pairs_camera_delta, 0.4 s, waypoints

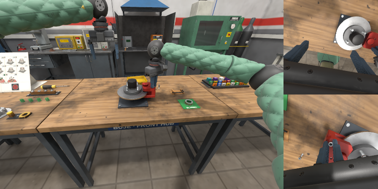R 73 -57 644, 0 85 53, -75 35 -56, 12. L -193 -204 557, 0 85 52, 99 -5 9, 110. Base. Head -6 31. Camera 409, 0 -85 -53

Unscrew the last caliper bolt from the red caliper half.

R: position x=-1 y=+0 z=+0 grip=+12 | L: position x=+0 y=+0 z=+0 | base forward=+0 left=+0 turn_left=+0.0
